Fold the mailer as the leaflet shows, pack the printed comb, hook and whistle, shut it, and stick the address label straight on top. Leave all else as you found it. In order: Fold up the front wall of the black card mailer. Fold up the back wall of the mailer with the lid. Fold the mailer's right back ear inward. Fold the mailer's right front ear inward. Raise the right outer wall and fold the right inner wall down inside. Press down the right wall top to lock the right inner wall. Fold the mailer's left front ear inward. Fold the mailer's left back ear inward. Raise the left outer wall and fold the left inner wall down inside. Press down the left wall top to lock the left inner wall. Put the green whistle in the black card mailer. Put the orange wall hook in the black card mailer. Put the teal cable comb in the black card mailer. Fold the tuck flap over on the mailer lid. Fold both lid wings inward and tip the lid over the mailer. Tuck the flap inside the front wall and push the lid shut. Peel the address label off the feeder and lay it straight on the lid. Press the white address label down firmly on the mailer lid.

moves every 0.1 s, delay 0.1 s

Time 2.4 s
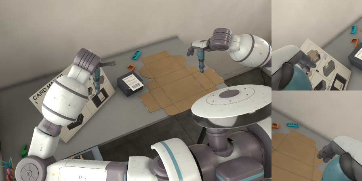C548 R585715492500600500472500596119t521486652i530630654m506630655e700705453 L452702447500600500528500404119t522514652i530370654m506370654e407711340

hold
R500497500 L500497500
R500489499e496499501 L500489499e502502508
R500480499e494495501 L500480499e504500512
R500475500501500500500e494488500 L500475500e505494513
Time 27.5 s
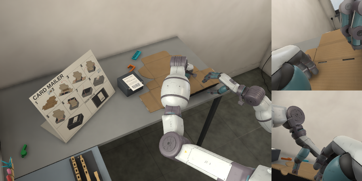C548 R607749477432566533468433567043t521527653i530589655m506590654e732793387 L580763502499600501446501416075t520490653i530395654m505394654e544737374

Lt501496500i500502500
Lt501497500i500501500m501500500
R500502501 Lt501498500
Li500500501
Lt501499500
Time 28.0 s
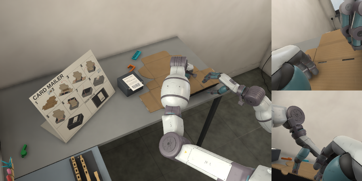C548 R607750477432566533468433567043t521527653i530589655m506590654e733793387 L580763502500600501446501416074t520490653i530395655m506395654e544737374

R503496506497500500500t500499500i500501500m500501500 L499510500t501495500i500504500m500503500
R511487514491500499500 L499506500t501490500i500507499m500505500
R517479520486499498500 L500502500t502485500i500511499m500506500
R518476521484499498500 L500497501
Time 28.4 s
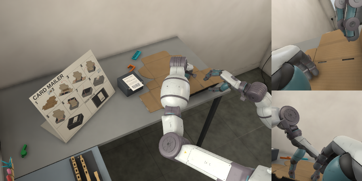C548 R611745481433570525467441574044t521526653i530590655m506590654e734789395 L580763502500600501446501416064t521485653i530402654m506399654e544737374

R518476521484500499500 L498487496502496499500t502478498i500513499m500508499
R517477521484500499500 L494473486504490498500t502471494i500520497m500514498
R514479520484500499500t500499500i500501500m500501500 L491464478506486497500t502473493i500520496m500515497
R510484520484501500500 L490462476506485497500t498511502i500495501m499498501
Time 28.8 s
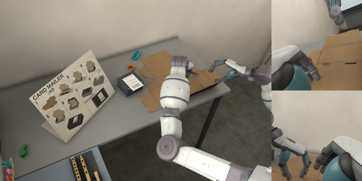C548 R618735489433574507466461586045t521526653i530591655m506591654e734780409 L578753497502600506457506410015t524453648i530423651m506413652e538738368

R505491520483502501500 L491465475506484496500t498517505i500491503m499496502
R502496521483503502500 L494471473506482495500t498513505i500494503m500499502
R500498520483503502500 L498479469506480493500t500500501e485510467
R499498520484503502500 L504489465506479491500i500504500m500505500
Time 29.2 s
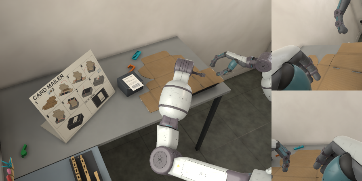C548 R620733497430571491470483594046t521525653i530591655m506591654e728775417 L575740486507598517483517403034t522468653i530416655m506412654e531741355

R499498520484503502500 L508496463506478491500m500505500
R499500519483503502500 L509500463505478490500m500505500
R500499513489502501500 L506500476503486493500t500494499i500504499m500501500
R500500505 L503501491501495498500t501484496i500510498m500503499
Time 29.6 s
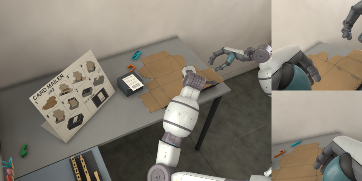C548 R619732503427565478473503596046t521525653i530591655m506591654e723770422 L578739472514595527513525404027t522465653i530419654m506417654e529750341

Lt500499500i500501500m500501500
R500501500 Lt499506501i500496501
hold
R500500500500500500500 L500500499500500500500
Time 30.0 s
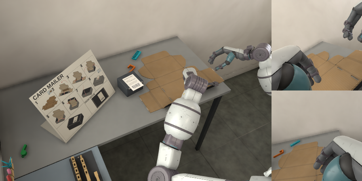C548 R619732504428565478473503596046t521525653i530591655m506591654e723770423 L578739472513595527514525404026t521464653i530419654m506418654e530750341

R500499500499500500500 L501500497500498499500
R500499503496501501500 L502501492501495497500
R500498509491502502500 L505501480503488494500
R499499515486503502500 L507503471505482492500
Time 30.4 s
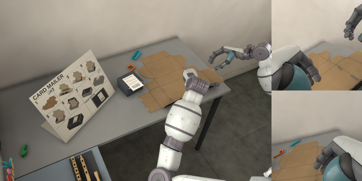C548 R619732505426562475474509596046t521525653i530591655m506591654e721769424 L579739468515594530524526406027t521466653i530418654m506418654e530753338

R499498518483503502500 L505514477504483493500
R499499517484502502500 L500528490503489496500
R500500512491501501500 L496537504501494498500
L494537511t500498500i500502500m500502500e507512489
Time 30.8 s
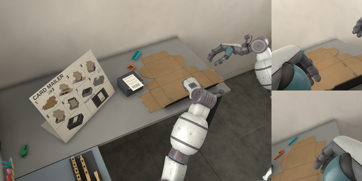C548 R619731511424554464476528593046t521525653i530591655m506591654e716764428 L580748463516591537542528414027t521466653i530418654m506418654e535763329

R500500500500501500500 L496522508t500495500i500504500m500504500
L499508502i500505500m500504500
Lt500496500i500505500m500504500
Lt500497500i500505500m500504500
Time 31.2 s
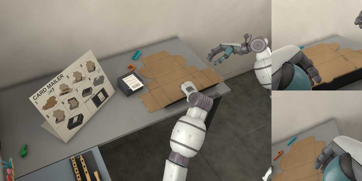C548 R619731511423554465477528593046t521525653i530591655m506591654e716764428 L579754465516591537542528414018t521461653i530423655m506422654e536764328

Lt500497500i500505500m500504500
Lt500497500i500505500m500505500
Lt500497500i500505500m500505500
Lt500497500i500505500m500505500
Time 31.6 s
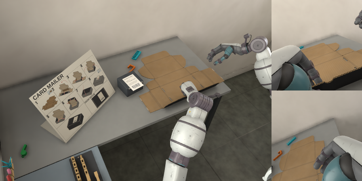C548 R619731511423554465477528593046t521525653i530591655m506591654e716764428 L579754465516591537542528414009t521458653i530429655m506428654e536764328

Lt500497500i500505500m500505500
Lt500496500i500505500m500505500
Lm500505500
Lt500499500i500502499m500500499
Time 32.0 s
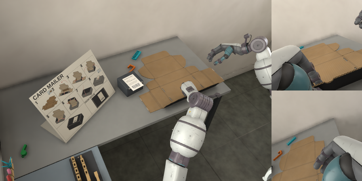C548 R619731511423554465477528593046t521525653i530591655m506591654e716764428 L579754465516591537542528414001t521455653i530434655m506433655e536764328

Lt501487496i500509496m500503498
Lt503475490i499516493m500507496
Lt504469486i499520490m501509495
hold
Li500521490m501510495
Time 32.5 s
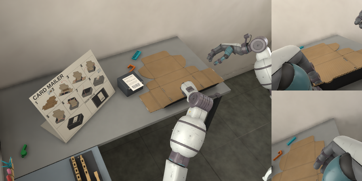C548 R619731511423554465477528593046t521525653i530591655m506591654e716764428 L579754465516591537542528414000t521453652i529435654m506434654e536764328

Li500521491m500510496
hold
hold
hold
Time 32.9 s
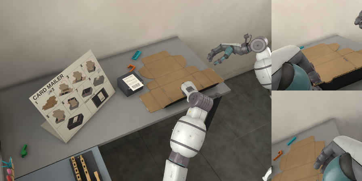C548 R619731511423554465477528593046t521525653i530591655m506591654e716764428 L579754465516591537542528414000t522453652i530436654m506435654e536764328

hold
L500500499
R501499500
L500499499
hold
L500500500
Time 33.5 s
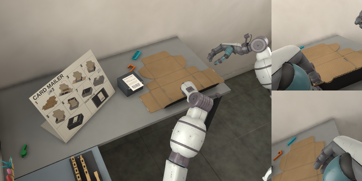C548 R619731511423554465477528593046t521525653i530591655m506591654e716764428 L579754465516591537542528414000t522453652i530436654m506435654e536764328

hold
R499502507494505502500 L502500496
R497505518485512506500 L506500489
R495508525479518508500 L509500485
R494508527477520508500 L510500484
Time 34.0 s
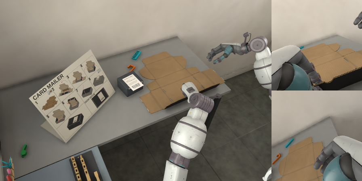C548 R618732516417544467485540591046t521525653i530591655m506591654e711765428 L580754462516591538542528414000t522453652i530436654m506435654e536765325

R494508527476520508500e489498501 L508500487
R495509526476519508500e496495504
R496514527476519507500e495494504 L500491500499500499500
R496521528475517505500e498490508 L499476503497500499500
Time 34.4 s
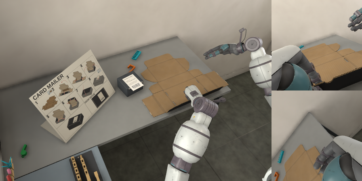C548 R615735528405523480501568573046t521525653i530591655m506591654e707763429 L583754458516591537542528414000t522453652i530436654m506435654e536765324

R496532527475514502500e496487511 L498466504496500498500
R499541526475509498500 L498463505495501498500
R500533519482505497500 L498464505495501498500
R500515508492502498500 L498463504496500498500
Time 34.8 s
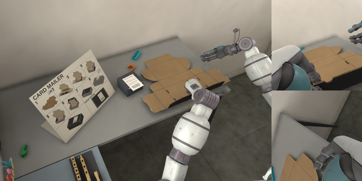C548 R614749540402515489509590542046t521525653i530591655m506591654e704756434 L582740459518593532543522412000t522453652i530436655m506435654e534758336

R500503501 L498463503496500497500e494478528
L498463503496500497500
L498463504495500498500
L498464505495500498500
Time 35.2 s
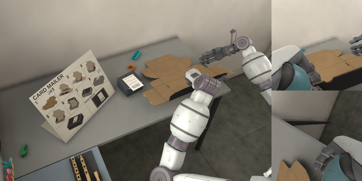C548 R614750541402516490511591539046t521525653i530591655m506591654e704756434 L581725460522594527544515411000t522452652i530436655m506435654e532749348

L498473504
L500487501
hold
hold
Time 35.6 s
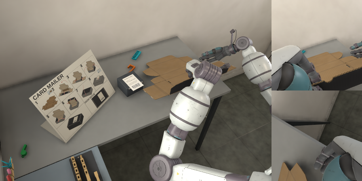C548 R614751541402516490511591539046t521525653i530591655m506591654e704756434 L581716461523595523544511411000t522452652i530436655m506435654e532745353

R498500499500499500500
R484501492498496500500e503493506
R468501484498492500500e496488508
R460501481500487500500e491484509
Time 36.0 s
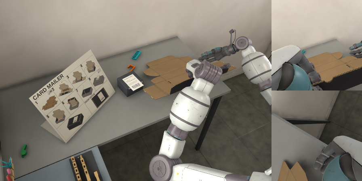C548 R609751538402516486509592538046t521525653i530591655m506591654e704754436 L581716461523595523544511411000t522452652i530436655m506435654e532745353

R458502480503484501500e488483510 L499503500
R460502481505482502500e483482509 L500516498503501501500
R463501482506482502500 L502529495506501503500
R476499488507488502500 L503536493507501504500
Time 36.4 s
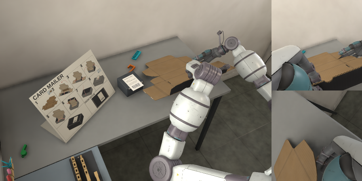C548 R592751530408515464498590544046t521525653i530592655m506591654e697746440 L581720461522594526543514411000t522452652i530436655m506435654e532749347

R491498494507495503500 L504536493508501504500
R501500499507499503500 L504536494508501504500
R502499500506499503500i500499500 L505537494508501504500e503522463
R501499500506499503500 L503537494507501504500e503519463
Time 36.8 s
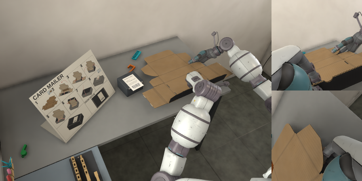C548 R588751527411516458491585552046t521525653i530592655m506591654e696748438 L582735459517592536541527413000t522452652i530436655m506435654e533759332

R500499499506499503500i500498500 L502537494507501503500e506519464
R500499499506499504500 L502537494508501503500e508519464
R501499499506499504500 L503535494507501504500t502478492i499517493m501506497e509518466
L502522496504500503500t501492498i499506498m500502499e506511479
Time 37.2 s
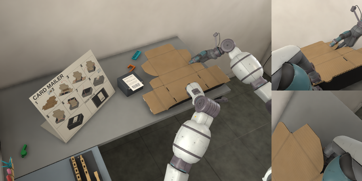C548 R588751527411516458486579559046t521525653i530591655m506591654e698751437 L583751457513588546538538416000t522453652i530436655m506435654e536767317

L501507499502500501500t499500500i499500500m500499500
Ri501499499 L501501500t499500499i499499500
Li500499500m500499500
Lt500500499i500499500m500499500
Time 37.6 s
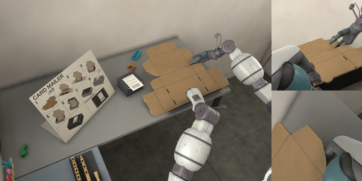C548 R588750527411516458485578561046t521525653i530590654m506591654e698751436 L584754456512587549538542417001t522456653i531434655m506434654e536768315

Lt500502500i500497500m500497500
R500500500 Lt500506500i500487501m500491500
Lt500511500i500487499m500489500
Ri499500500 Lt500508500m500491500
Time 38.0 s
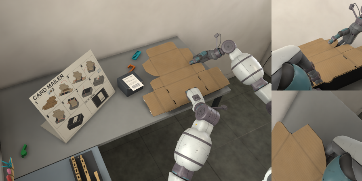C548 R588750527411516458485578561046t521525653i531590654m506591654e698751436 L584754456512587549538541417012t522459653i531427656m506428654e536768315

Ri499500501 Li499497499
Lt500500501
Ri500500501 Lt500498501
hold
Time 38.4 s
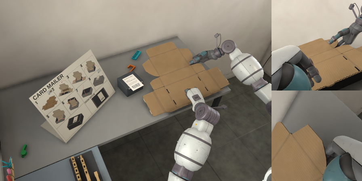C548 R588750527411516458485578561046t521525653i530591655m506591654e698751436 L584754456512587549538541417024t522466653i530421654m506421654e536768315

hold
hold
Ri500499499 L505483490t500501499i500498500m500498500
L510467480
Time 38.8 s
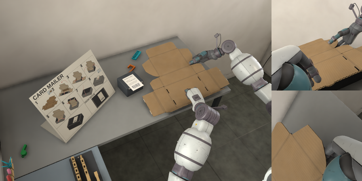C548 R588750527411516458485578561046t521525653i530592655m506591654e698751436 L584754456512587548538541417022t522464653i530421654m506421654e536768316

L511461480500503504500t500505500i500495500m500495500
L508467488500508509500t500508500i500492500m500492500
L502478503500514515500t500510500i500490500m500490500e476471508
L498490515501519519500t500511500i500489500m500489500
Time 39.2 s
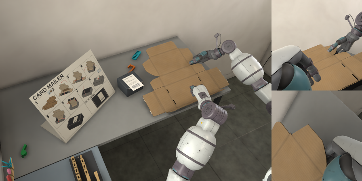C548 R589750526411516458485578561046t521525653i530591654m506591654e698751436 L587739449507587549527545415035t522470653i530414654m505414654e530760319

L495496521501522522500t500511500i500489500m500489500
L495496522501523522500t500511500i500490500m500490500
L495495522501523522500t500507500
L495497522502523522500
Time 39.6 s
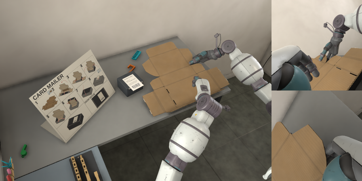C548 R588750527411516458485578561046t521525653i530591654m506591654e698751436 L585737458494586550485549414062t521483653i530401654m505401654e520746323

L496502522501523521500
L497507521499523521500
L498513521497524521500
L499519521495524520500
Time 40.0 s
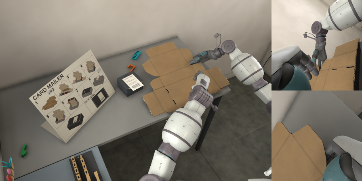C548 R588750527411516458485578561046t521525653i530591654m506591654e698751436 L584738467483582554443537426066t521485653i530399654m505399654e515733330

Ri501499500 L500523521494523520500
L500527521494522519500
L499535517498515514500
L498541512502508509500
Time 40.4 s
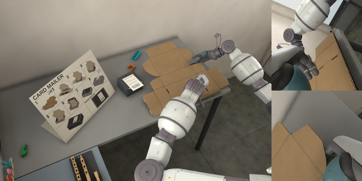C548 R588750527411516458485578561046t521525653i530591654m506591654e698751436 L583748476477580555415511448066t521485653i530399654m505399654e516726339

L498534504
Ri499499500 L499519501501501501500
L500511500
L500513500
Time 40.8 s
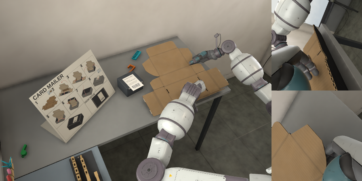C548 R588750527411516458485578561047t521525653i530592655m506591654e698751436 L583760478475578558413508452066t520485653i530399654m505399654e517730339

L500515500
L499516500t504500501
L499514501
Ri501495500 Lt506501501i502500501
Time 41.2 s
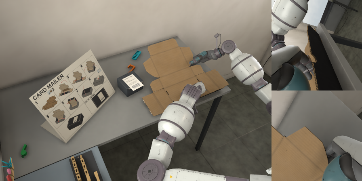C548 R589751526411516458485578561048t521525653i529593655m506592655e698751436 L583763478475577558413508452065t518485653i528399654m505399654e517732338

Rm500498500 Lt507501501
Lt507501501i503499501
Ri500495499 Lt508500500
Lt508501500
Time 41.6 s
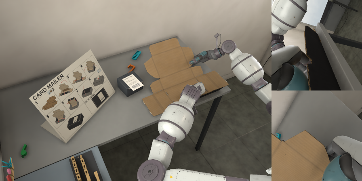C548 R589750526411516458485578561047t521525653i530592655m506592655e698751436 L583763478475577559413508452065t518485653i529400655m505399654e517732338

R500500500502499500500t501501500 Lt508501500
R502498498508494503500t501502500 Lt509501501i502499500
R505495495515488506500t501507499i500494499m500497499
R506494493518485508500t501511498i500491498m500496498 Lt509501501
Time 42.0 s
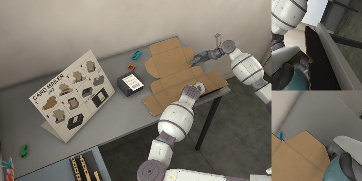C548 R589750526413517454479572566045t521526653i530591655m506591655e699752436 L583763478475577559412508452065t519485653i530399655m505399654e517732338

R506494492519485508500t501513498i500489498m500495499 Lt510501501i502499500
R506495491519486508500t501514497i500488498m500495499
R507494490520487508500t500509498 Lt510501500
R508495486521491509500t499489502i500503501m500501501 Lt510501500i501498500
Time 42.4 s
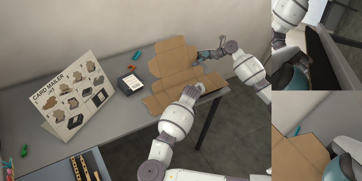C548 R592747521422523443458548577022t523542650i530583653m506586653e701754435 L583763478475577559412508452065t520485654i530399655m505399654e517732338

R509496482522495509500t499487503m500501501
R511498476522499509500i499505501m500501501 Lt511501500
R512499471521501509500
R513504467518502507500
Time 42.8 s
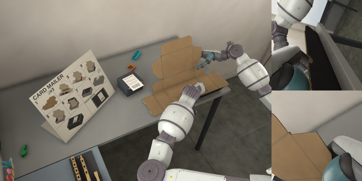C548 R597745513421533448450515585037t522531653i530590655m506587654e709767425 L583763478475577559412508453066t520485653i530399655m505399654e517732338

R513509465516503504500t500498500m500499500
R513514466516503501500i500498500 Lt512501500
R513517468517502499500 Lt512501501
R512520471518501497500 Li500499500
